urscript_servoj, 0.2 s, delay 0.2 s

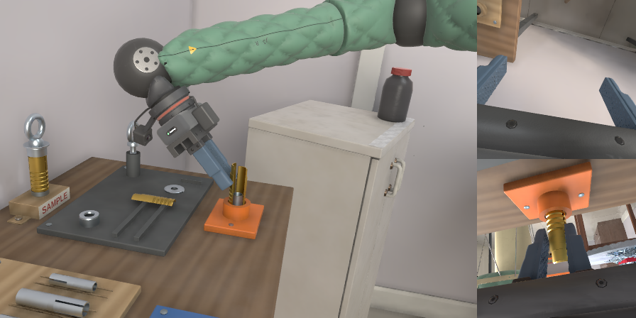R joints 92 64 -105 97 -66 110 37, 638 -466 62, -67 4 -74, -4 -100 -1, 20. L joints 96 39 -87 89 94 -97 51, 867 189 238, 0 0 -100, 0 100 0, 110. Torso joints 558. Base. Camera 544 116 302, 12 -94 -33, -98 -16 9
servoj([1.6109, 1.1108, -1.8350, 1.6996, -1.1447, 1.9260, 0.6522]) # right
rq_move(208) # right
servoj([1.6802, 0.6727, -1.5141, 1.5499, 1.6474, -1.6926, 0.8844]) # left
rq_move(0) # left
set_torso([0.558])
set_base([0.000, 0.000, 0.0000])

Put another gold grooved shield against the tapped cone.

servoj([1.6021, 1.1143, -1.8339, 1.7066, -1.1602, 1.9049, 0.6502]) # right
rq_move(173) # right
servoj([1.6801, 0.6720, -1.5143, 1.5488, 1.6474, -1.6927, 0.8840]) # left
set_base([0.000, 0.000, -0.0002])
